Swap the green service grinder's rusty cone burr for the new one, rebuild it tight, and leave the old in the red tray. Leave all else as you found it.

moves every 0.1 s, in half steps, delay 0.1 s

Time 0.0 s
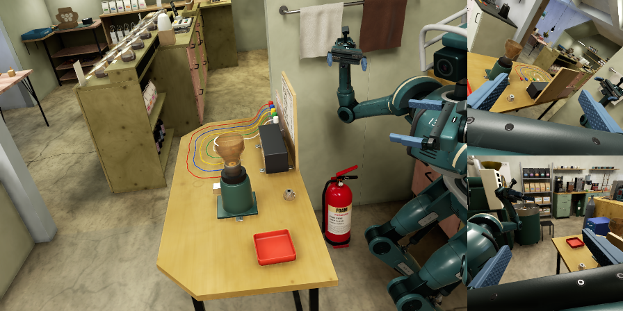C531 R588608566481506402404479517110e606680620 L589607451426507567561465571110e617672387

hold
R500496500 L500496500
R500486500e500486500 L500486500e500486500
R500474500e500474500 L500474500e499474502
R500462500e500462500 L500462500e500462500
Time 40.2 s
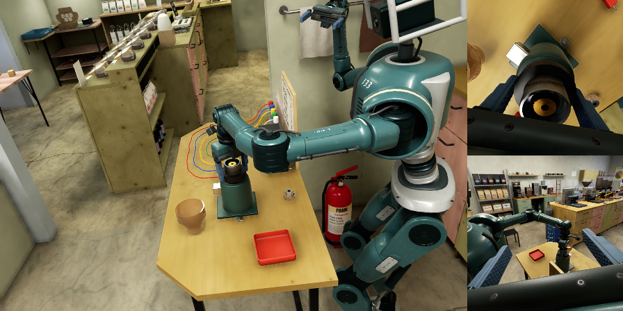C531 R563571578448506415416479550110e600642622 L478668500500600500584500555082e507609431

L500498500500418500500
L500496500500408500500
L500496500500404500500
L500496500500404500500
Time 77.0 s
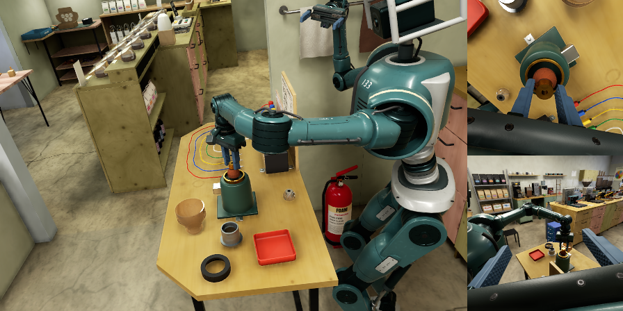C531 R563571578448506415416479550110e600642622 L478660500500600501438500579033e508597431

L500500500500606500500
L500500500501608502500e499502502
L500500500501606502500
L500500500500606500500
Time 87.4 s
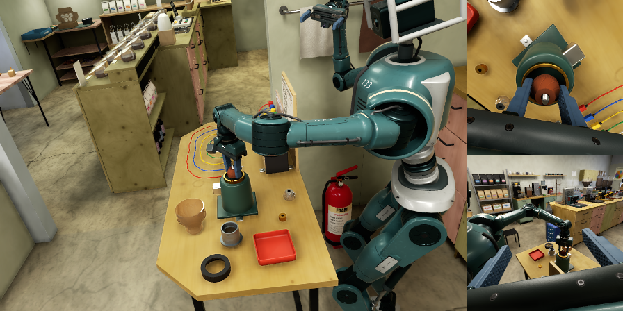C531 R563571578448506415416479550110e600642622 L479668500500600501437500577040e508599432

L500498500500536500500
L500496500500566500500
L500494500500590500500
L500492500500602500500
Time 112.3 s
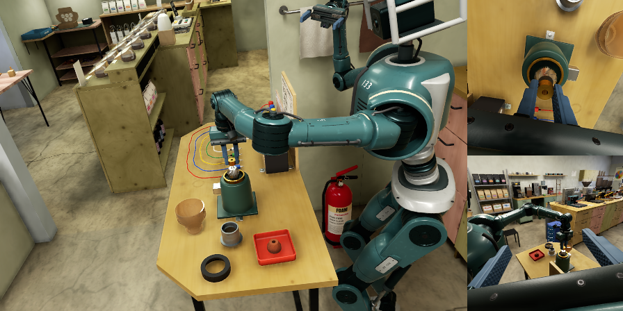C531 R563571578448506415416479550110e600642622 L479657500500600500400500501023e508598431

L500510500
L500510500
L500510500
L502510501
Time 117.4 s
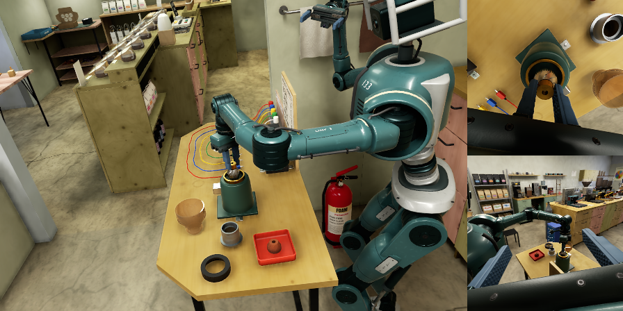C531 R563571578448506415416479550110e600642623 L479660500500600501423500437029e508606430

hold
L500500500500498500500
L500502500498478501500
L500502500498450501500
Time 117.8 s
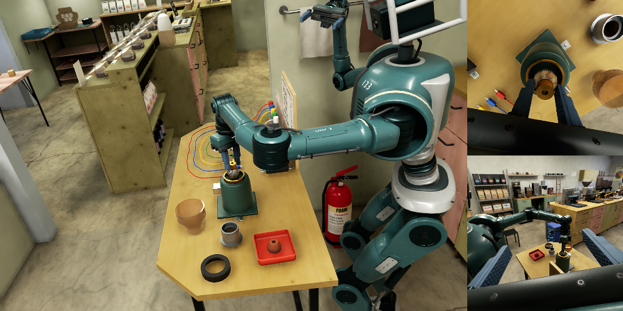C531 R564571578448506415416479550110e600642623 L479660500500600500427500432032e508606430

L500502500500424500500
L500500500500406500500
L502500499500400500500
L500500500500396500500
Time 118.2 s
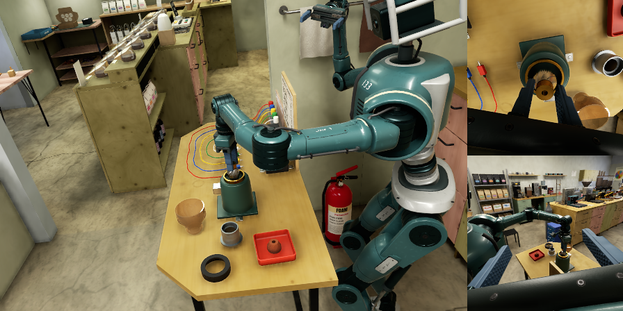C531 R563571578448506415416479550110e600642623 L479660500500600500483500401032e508606430

L500500500501394502500
L500500500501396502500e500494500
L500500500500396500500
L500500500500396500500
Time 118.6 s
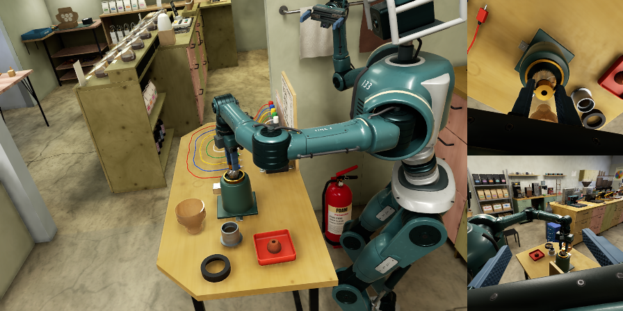C531 R563571578448506415416479550110e600642623 L479660500500600500549500413032e508606430

L500500500500396500500
L500500500500396500500e501494498
L500500500500396500500
L500498500501396502500
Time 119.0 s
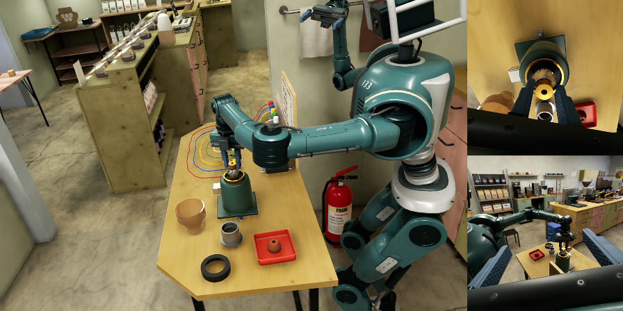C531 R563571578448506415416479550110e600642622 L479660500500600500596500473032e508605430

L500500500501396502500
L500500500500396500500
L500500500500394500500e501492502
L500500500500396500500
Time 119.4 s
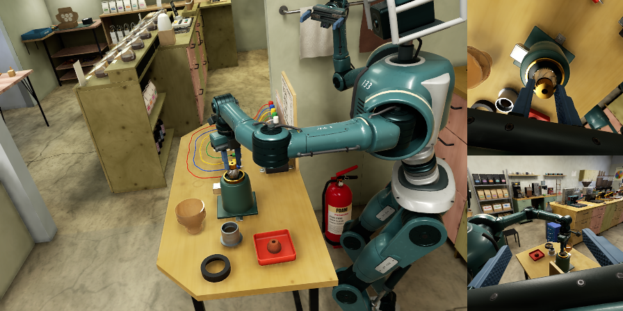C531 R563571578448506415416479550110e600642622 L479660500500600500587500549032e508605430

L500498500500396500500
L500500500500396500500
L500500500500396500500
L500500500501396502500
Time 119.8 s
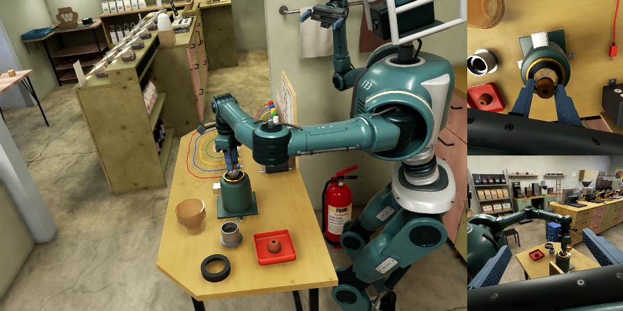C531 R564571578448506415416479550110e600642623 L479660500500600500527500596032e508604430

L500500500501396502500e501492498
L500500500500396500500
L500500500500396500500
L500500500500396500500
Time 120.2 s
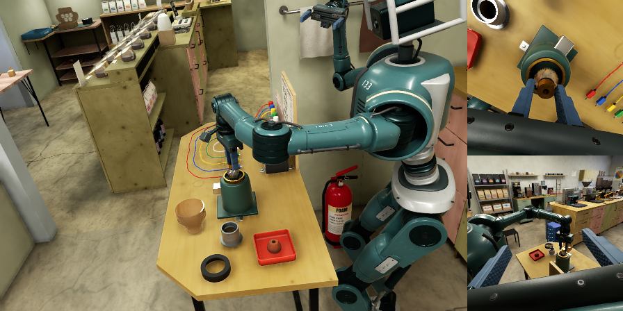C531 R564571578448506415416479550110e600642623 L479660500500600500452500587032e508603430

L500500500500396500500e501490502
L500500500500396500500
L500498500500408500500
L500500500500426500500
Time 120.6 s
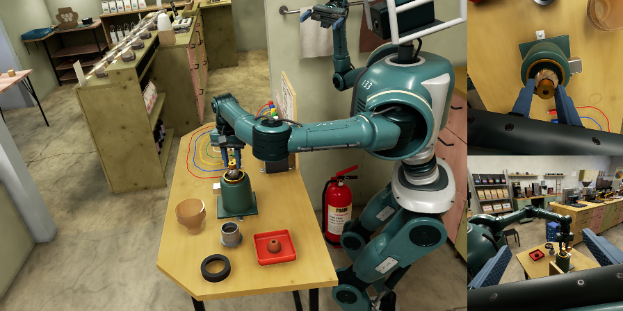C531 R564571578448506415416479550110e600642623 L479660500500600500404500529032e508601430

L500500500500456500500
L500500500500484500500
hold
L500500500500500500500
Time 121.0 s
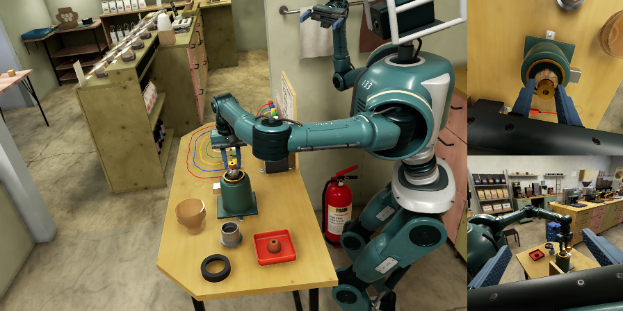C531 R563571578448506415416479550110e600642623 L479660500500600500400500502032e508601431

L500500500500500500468
hold
hold
hold
L502500499500502500500
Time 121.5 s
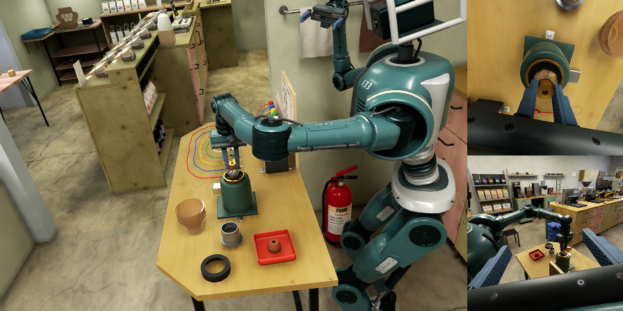C531 R563571578448506415416479550110e600642623 L478660500500600500400500502023e508601431

L502500499500522500500
L502500499500550500500
L502500499499576498500
L502500499499594498500
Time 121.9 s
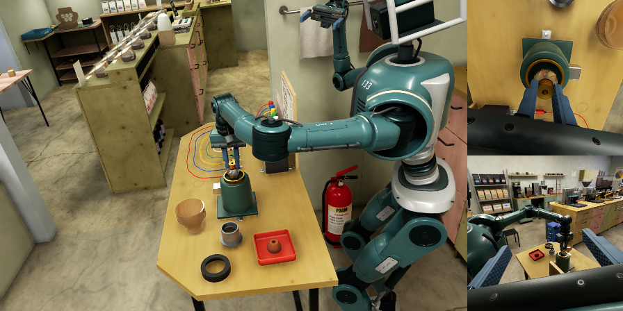C531 R563571578448506415416479550110e600642623 L478660500499600500402499519022e508601430

L502500499500604500500
L502500499499606498500
L504500499499604498500e500502500
L504500499499604498500
